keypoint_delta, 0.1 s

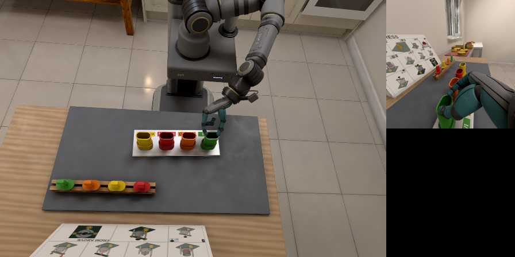R 126 667 316, 0 66 -75, -100 -2 -2, 16, tips 12 19 105, 13 58 106, 6 37 59. Base. Camera 782, 9 90 44, 100 -10 0

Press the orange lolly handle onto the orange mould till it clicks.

R500496500505500500496500500t500498500i500501500m500500501 B500500500
